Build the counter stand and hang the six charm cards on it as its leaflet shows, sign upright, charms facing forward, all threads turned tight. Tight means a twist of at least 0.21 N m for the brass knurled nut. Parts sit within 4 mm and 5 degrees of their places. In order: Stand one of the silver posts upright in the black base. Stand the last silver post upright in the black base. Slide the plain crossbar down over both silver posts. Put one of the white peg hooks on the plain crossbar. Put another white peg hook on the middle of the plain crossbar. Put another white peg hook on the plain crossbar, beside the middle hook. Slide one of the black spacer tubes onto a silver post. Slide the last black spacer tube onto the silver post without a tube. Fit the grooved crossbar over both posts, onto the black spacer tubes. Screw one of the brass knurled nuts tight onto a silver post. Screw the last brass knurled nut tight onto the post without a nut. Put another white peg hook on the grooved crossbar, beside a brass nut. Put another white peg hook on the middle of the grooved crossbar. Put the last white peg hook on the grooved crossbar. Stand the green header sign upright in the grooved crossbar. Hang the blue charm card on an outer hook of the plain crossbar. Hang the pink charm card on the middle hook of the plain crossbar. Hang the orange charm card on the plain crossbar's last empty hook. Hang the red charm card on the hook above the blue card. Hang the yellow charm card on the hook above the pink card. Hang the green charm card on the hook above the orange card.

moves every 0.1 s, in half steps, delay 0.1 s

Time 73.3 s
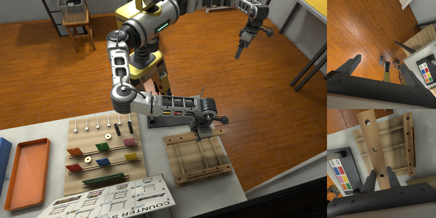C555 R543683347501600499520499402031e470623350 L613661460500600500438500422110e599623529

R461408551501504501500
R460412556501504501500
R462418563501506501500
R462428574e483466504
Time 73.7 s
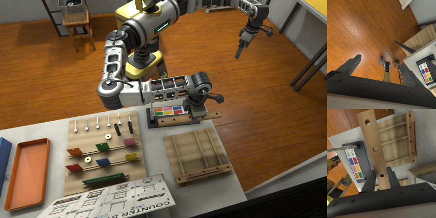C555 R534664358501600499517499401031e463616350 L613661460500600500438500422110e599623529

R464442587501504501500e489468503
R467462595501504501500e497476503
R472480596501504501500e510482504
R479494579
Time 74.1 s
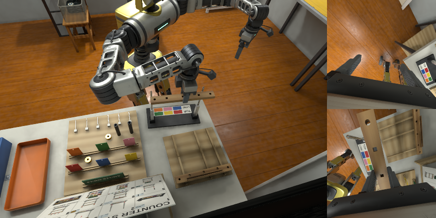C555 R526652376501600499514499401031e460610350 L613661460500600500438500422110e599623529

R488502554503502500500
R495504526
hold
hold
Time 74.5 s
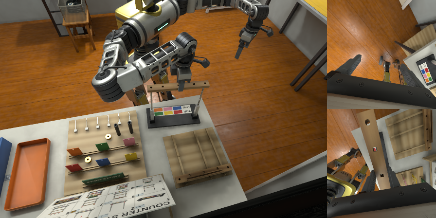C555 R523651388501600500512500401031e462608351 L613661460500600500438500422110e599623529

R501500501
hold
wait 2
R500508500
R499516501
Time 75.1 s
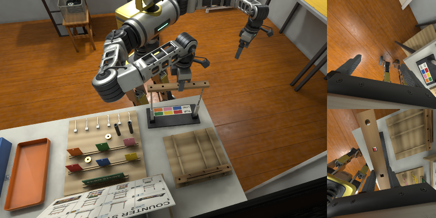C555 R523652388501600500512500401031e463609351 L613661460500600500438500422110e599623529

R499522501
R500524500
R500532500
R500544500
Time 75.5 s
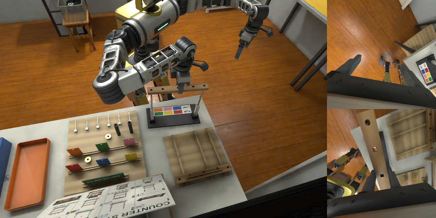C555 R523657388501600500512500401031e462611351 L613661460500600500438500422110e599623529

R500566500
R500582500
R500588500e498532496
R500588500
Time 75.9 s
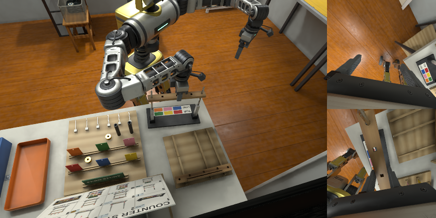C555 R523672388500600500512500401031e462617350 L613661460500600500438500422110e599623529

R500580500
R500566500
R500544500
R500524500
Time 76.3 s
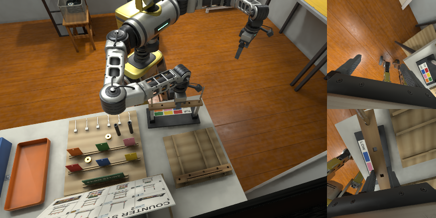C555 R523688388500600500512500401031e463624349 L613661460500600500438500422110e599623529

R500510500
hold
hold
R500500500
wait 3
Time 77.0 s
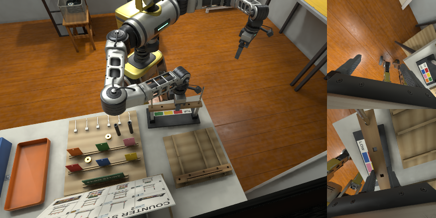C555 R523689388501600500512500401031e463625349 L613661460500600500438500422110e599623529

R500500500500500500519
hold
hold
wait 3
R500488500
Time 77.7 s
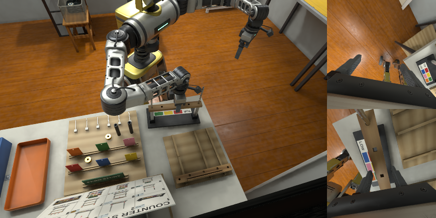C555 R523689388501600500512500401050e463625349 L613661460500600500438500422110e599623529

R500474500
R500464500
R497460506500500500481
R493464531
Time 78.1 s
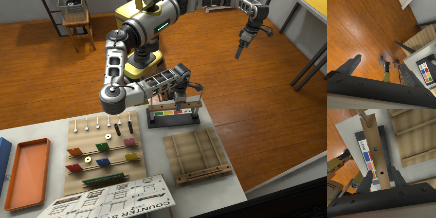C555 R523685388501600500512500401050e463623349 L613661460500600500438500422110e599623529

R487474559
R488484560
R491492543
R495498520
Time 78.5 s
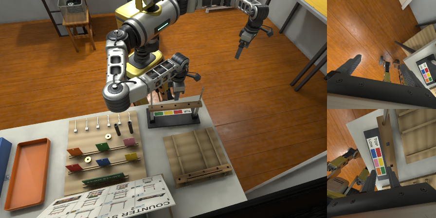C555 R521679398501600500512500401031e467621350 L613661460500600500438500422110e599623529

R499500507
hold
hold
hold
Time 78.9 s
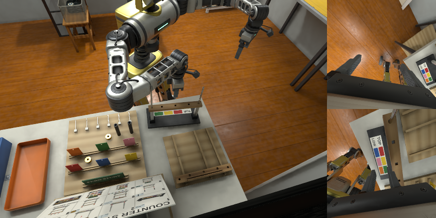C555 R521678401501600500512500401031e469621350 L613661460500600500438500422110e599623529

B492500495
B478500487
B462501478
B451501471
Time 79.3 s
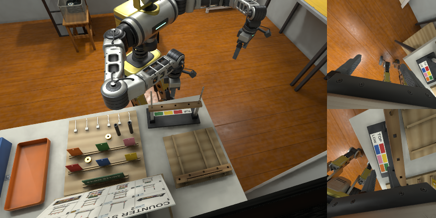C555 R515679403500600500510500400031e464621353 L608662460500600500436500423110e597623530

R497500500 L497498500 B444502467
B443502466
B447502468
B456501474
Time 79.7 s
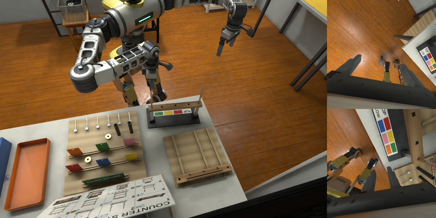C555 R489679416501600500500500400031e435621370 L588661464500600500429500430110e584623534

B468500481
L503502500 B484500490
hold
R504500498
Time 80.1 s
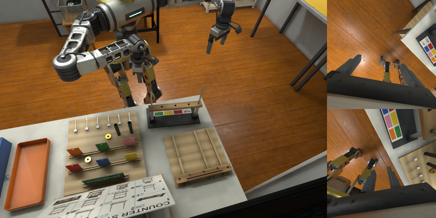C555 R477678424501600500495500400031e417621383 L578661467500600500425500433110e576623537

R503500500
hold
hold
hold
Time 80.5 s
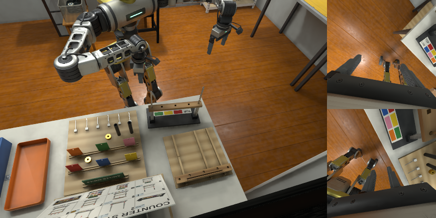C555 R478678423501600500495500400031e418621382 L579661466500600500425500433110e577623537

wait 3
R494506486499504499500
R486516471499508499500
R474528449496516496500
R466536431494526492500
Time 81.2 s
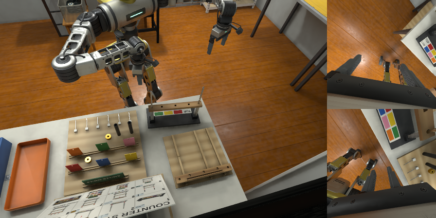C555 R477680420501600499492499400031e415622382 L579661467500600500425500433110e577623537

R457540420493536490500
R452542416491542489500
R448540417488550486500
R444540422487556485500
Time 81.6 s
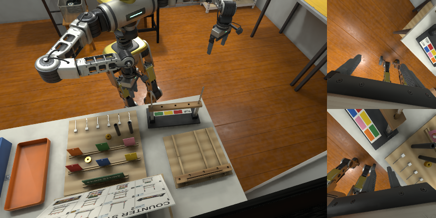C555 R468688404507600493468496405031e396626386 L578661466500600500425500433110e577623537

R437540426485562484500
R432540429484564482500
R426538435484566482500
R421538441485564484500
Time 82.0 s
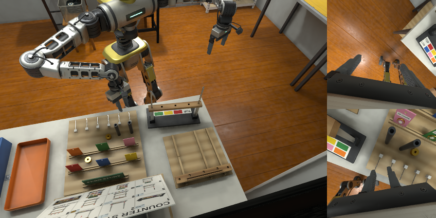C555 R455697388513597478429493430031e377628395 L579661466500600500425500433110e577623537

R424538450485560484500
R435536459487552485500
R456528474491540489500
R477518484494526495500
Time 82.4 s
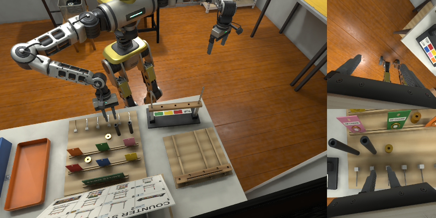C555 R439705377511592463405498467031e367626404 L578661467500600500425500433110e577623537

R490510493497514497500
R499502499499504499500
hold
hold
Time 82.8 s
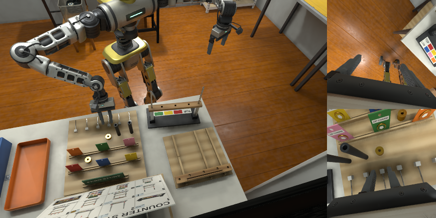C555 R436708375509591459402500480031e366626405 L579661466500600500425500433110e577623537

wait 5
R501500499
hold
hold
hold
R500516500
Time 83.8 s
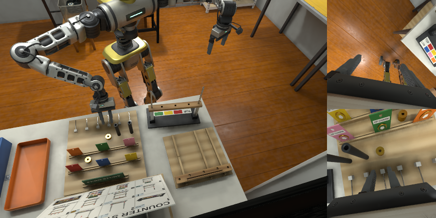C555 R436708375509591459402500479031e366626404 L579661466500600500425500433110e577623537

R500530500
R500536500
R500532500
R500520500
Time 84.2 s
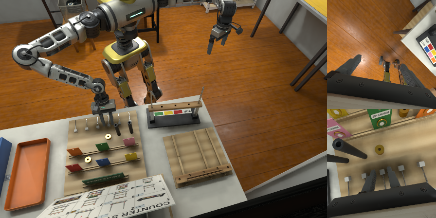C555 R436713374509591459402500479031e368628403 L579661466500600500425500433110e577623537

hold
hold
R499500501500500500468
hold
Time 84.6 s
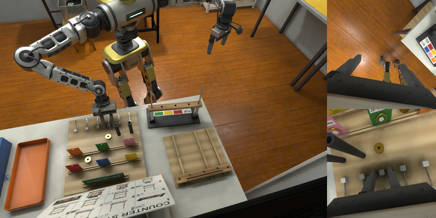C555 R436715374509591459402500479031e369629402 L578661466500600500425500433110e577623537

hold
hold
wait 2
R500486500
R503470500
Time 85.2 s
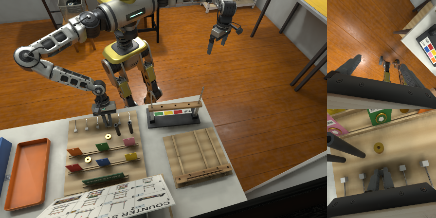C555 R436715375509591459402500479013e369628402 L579661466500600500425500433110e577623537

R513462501
R527462500500502500500
R553456505
R577446511500502500500e552506455
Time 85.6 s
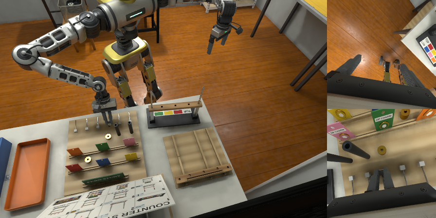C555 R438708375509591459402500480013e369627402 L578661467500600500425500433110e577623537

R590440517e573504447
R592438524500502500500e578498447
R588440532500502500500e588494451
R587438536500502500500e597490456
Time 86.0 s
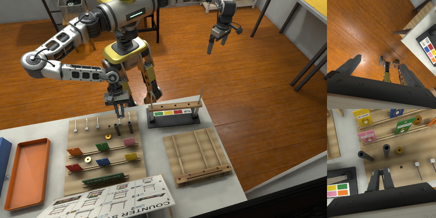C555 R456696378508591459402500481013e382628392 L579661466500600500425500433110e577622537

R588442540500502500500
R588446543500504500500
R590452544
R595458541500502500500
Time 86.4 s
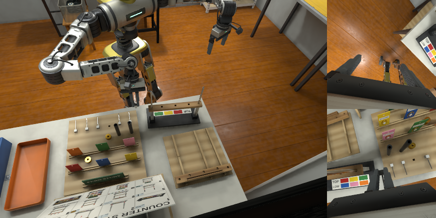C555 R475683387507591458401500483013e404626384 L578661466500600500425500433110e577623537

R602470534500502500500
R606480524501504499500e616488506
R611490512e607490517
R612496502e599498523
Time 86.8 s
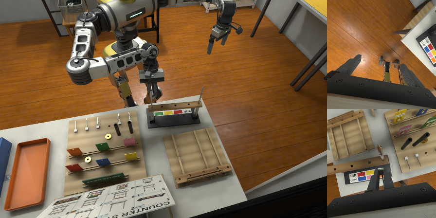C555 R497676394506591458401499486013e430624383 L579661466500600500425500433110e577622537

R612504494500500500500e595502530
R611508488499502499500e588502534
R610510481
R602512477499500499500
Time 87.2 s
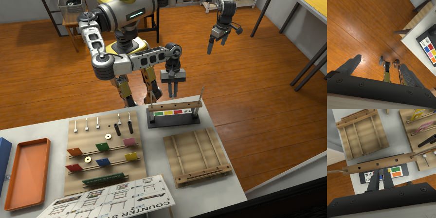C555 R521676393505591459401499488013e451624389 L579661466500600500425500433110e577623537

R578514480
R552514485
R525508490499500499500
hold
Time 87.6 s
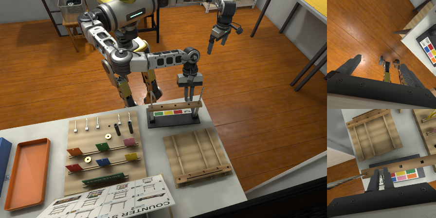C555 R538679390505591458401499488013e465626397 L579661467500600500425500433110e577623537

hold
hold
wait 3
R500502500
R499508501
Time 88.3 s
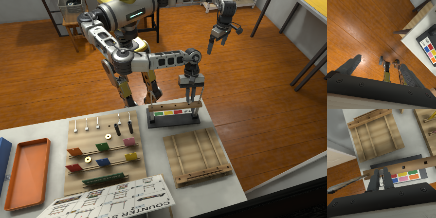C555 R539679389505591458401500488013e466626398 L578661466500600500425500433110e577623537

R499512501501500499500
R499512501
R499510501
R500510500
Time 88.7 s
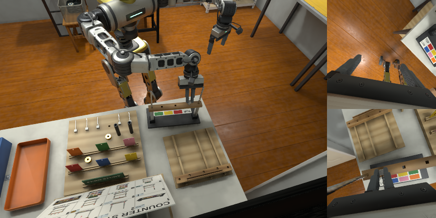C555 R539681390505591459401500488013e465627398 L578661466500600500425500433110e577623537

R500512500
R500512500
R500512500
R500510500
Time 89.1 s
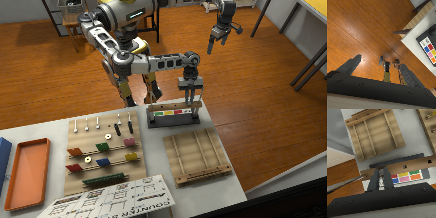C555 R539684390505591459401500488013e465628398 L579661466500600500425500433110e577623537

R500506500
hold
R500506500
hold
R500500500
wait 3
R500500500500500500515
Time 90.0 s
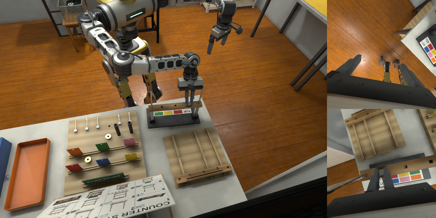C555 R539684390505591459401500488013e465629398 L579661467500600500425500433110e577623537

hold
hold
hold
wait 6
R500488500
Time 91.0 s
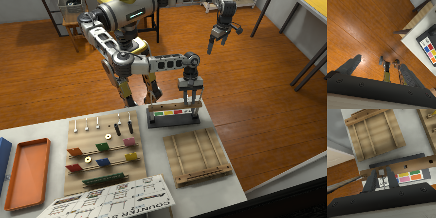C555 R539684390505591459401500488028e465629398 L578661466500600500425500433110e577623537

R497474500
R486468503
R468468508500500500504
R438472517
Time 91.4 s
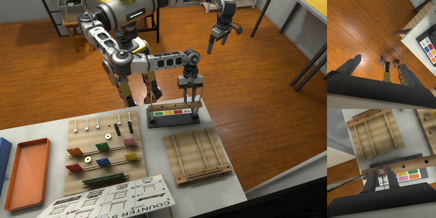C555 R538680390505591459401500488028e464627397 L579661467500600500425500433110e577623537

R412482525
R399500527501498501500e428498461
R398520526e422502464
R400540520499496501500
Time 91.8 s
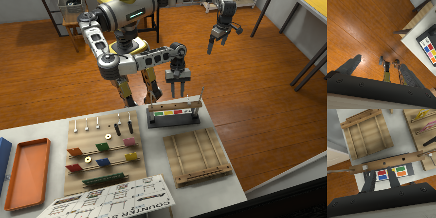C555 R521676395506591459401501487032e451625389 L578661466500600500425500433110e577623537

R403552511499496501500
R407560501501496501500
R410562491501496501500
R410562483
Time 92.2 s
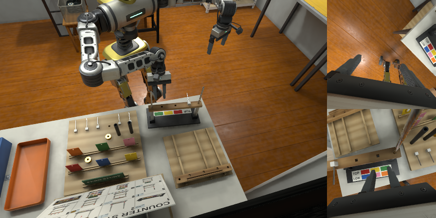C555 R500686397507591458401501484032e434630384 L578661467500600500425500433110e577623537

R408558476500496500500
R407552469500496500500e395508505
R406546463e394500512
R408538459499498501500e396494519
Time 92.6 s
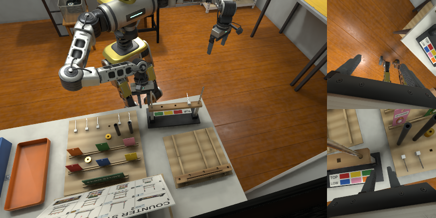C555 R480699392508591459402501481032e413634383 L578661466500600500425500433110e577623537

R406532457500496503500
R406524455
R410520456
R430516463
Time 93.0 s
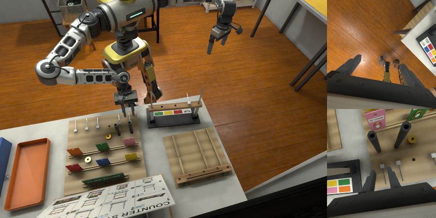C555 R460706383508591459402500479032e390632389 L578661466500600500425500433110e577623537

R455510475
R478504488
hold
R500500500
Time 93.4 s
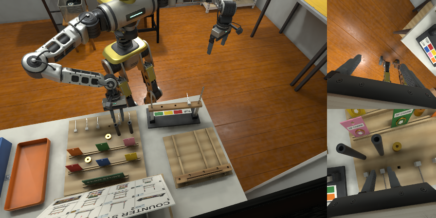C555 R449708378508591459402500479032e378630395 L578661467500600500425500433110e577623537

hold
hold
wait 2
R500514500499500499500
R500528500
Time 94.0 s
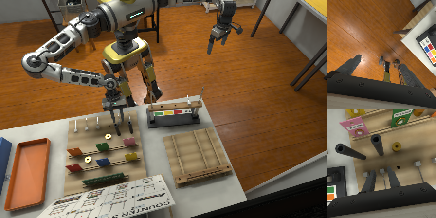C555 R449708377508591459402500480032e379630395 L579661466500600500425500433110e577623537

R500534500
R501532501
R500520500
hold
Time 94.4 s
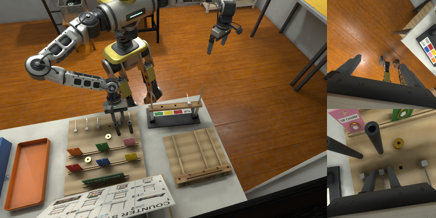C555 R449715378508591458402500480032e381632394 L579661466500600500425500433110e577623537

hold
R500500500500500500468
hold
hold
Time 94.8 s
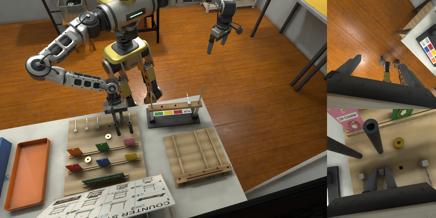C555 R449715377509590458402500480013e381633394 L578661466500600500425500433110e577623537

hold
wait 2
R500486500
R501472501
R509464502
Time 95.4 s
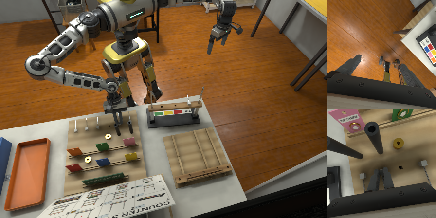C555 R449713377509590458402500480013e380632394 L579661466500600500425500433110e577623537

R519460506500502500500
R542450514e535490480
R563442523500502500500
R573434529500504500500
